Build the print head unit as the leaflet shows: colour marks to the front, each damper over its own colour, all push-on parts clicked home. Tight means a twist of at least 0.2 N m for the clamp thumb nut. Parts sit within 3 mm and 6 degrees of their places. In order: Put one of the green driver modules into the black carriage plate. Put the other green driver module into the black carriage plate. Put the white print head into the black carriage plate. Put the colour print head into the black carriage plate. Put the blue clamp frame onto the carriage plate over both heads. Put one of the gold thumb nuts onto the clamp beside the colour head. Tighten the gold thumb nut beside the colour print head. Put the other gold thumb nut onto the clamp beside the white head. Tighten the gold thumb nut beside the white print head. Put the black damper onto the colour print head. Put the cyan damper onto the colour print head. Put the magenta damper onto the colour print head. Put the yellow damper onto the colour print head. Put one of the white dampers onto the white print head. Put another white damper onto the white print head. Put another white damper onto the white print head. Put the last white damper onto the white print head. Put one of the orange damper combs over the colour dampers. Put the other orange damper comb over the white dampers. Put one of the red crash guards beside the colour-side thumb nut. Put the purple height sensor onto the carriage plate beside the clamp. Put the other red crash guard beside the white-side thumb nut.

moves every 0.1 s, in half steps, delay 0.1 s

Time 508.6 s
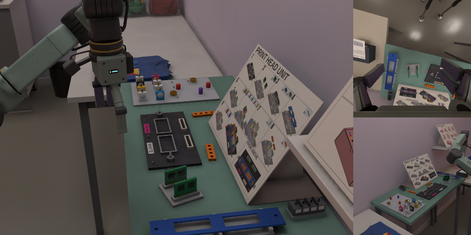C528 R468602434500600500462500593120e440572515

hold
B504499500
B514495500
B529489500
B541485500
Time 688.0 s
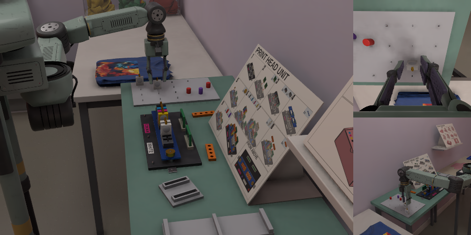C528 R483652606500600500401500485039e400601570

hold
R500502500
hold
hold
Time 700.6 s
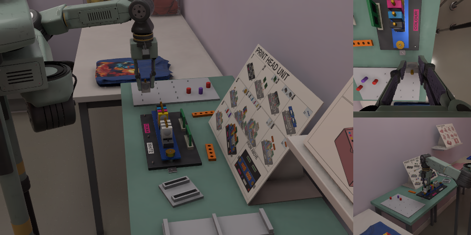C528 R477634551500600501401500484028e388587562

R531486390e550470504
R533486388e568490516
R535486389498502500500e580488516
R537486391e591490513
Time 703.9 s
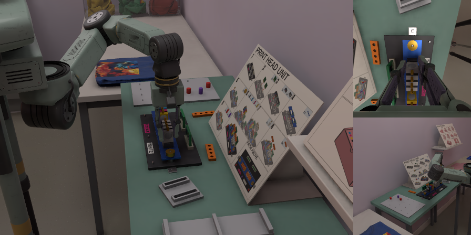C528 R495645493500600501401500485028e443591566

hold
hold
hold
hold
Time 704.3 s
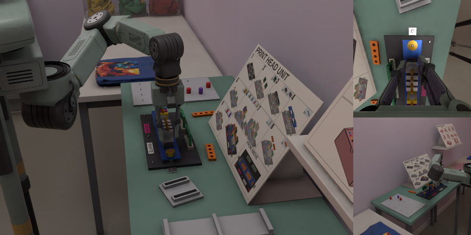C528 R495644493500600501401500485028e442591566

R502498500500500500510
R502496500500500500508
hold
hold
hold
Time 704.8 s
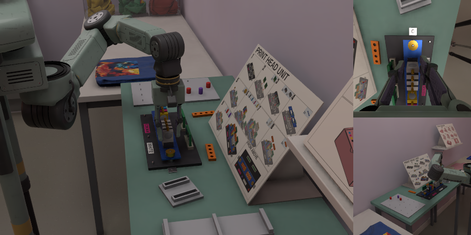C528 R495644493500600500401500485037e443591566

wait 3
R498502500
hold
hold
R500496500
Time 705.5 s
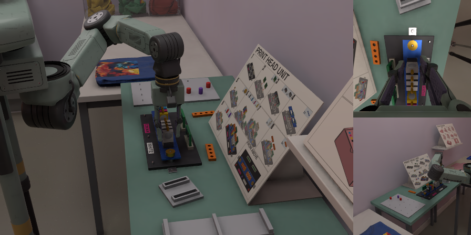C528 R495644493500600501401500485037e442591566

R500476500
R501452504500498500495
R506442520500486500500
R514448540500472500500
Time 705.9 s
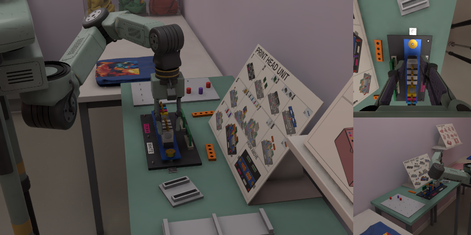C528 R495636495500600500402500481032e441588565

R525476568500454500500
R533506588500440500500
R537520597500432500500
R537522599500430500500
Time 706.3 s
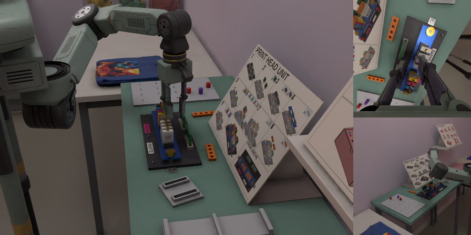C528 R502634511500600500417500444032e432586566

R538522602500430498500
R538524602500430498500
R538522602502430500500
R537522597502432500500
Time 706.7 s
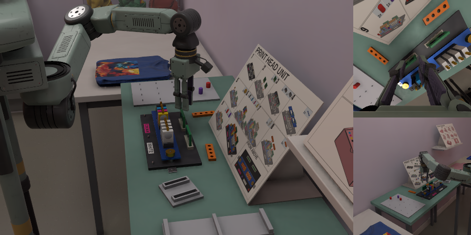C528 R510639533499600499456499410032e427586567

R540522596502430498500
R543522590502432498500e519526508
R550528574502436498500e535536509
R555540552502444498500
